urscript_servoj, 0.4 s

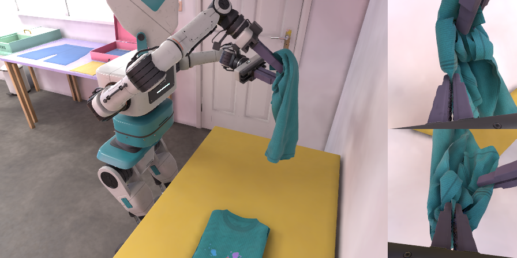R joints 126 16 -83 78 -100 83 -126, 596 -18 498, 76 15 -63, -19 98 0, 5. L joints 93 43 -75 120 -154 56 55, 600 49 420, 90 -42 -9, -43 -86 -27, 4. Torso joints 312. Base. Camera 707 -893 811, -36 76 -54, 91 42 -1
servoj([2.2054, 0.2820, -1.4449, 1.3580, -1.7408, 1.4462, -2.2036]) # right
rq_move(246) # right
servoj([1.6186, 0.7529, -1.3169, 2.0936, -2.6897, 0.9752, 0.9520]) # left
rq_move(247) # left
set_torso([0.312])
set_base([0.000, 0.000, 0.0000])

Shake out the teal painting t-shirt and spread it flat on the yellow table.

servoj([2.1857, 0.3517, -1.4396, 1.4322, -1.7472, 1.4199, -2.2242]) # right
rq_move(249) # right
servoj([1.7386, 0.7687, -1.3776, 2.0731, -2.5883, 0.9761, 0.6825]) # left
rq_move(242) # left
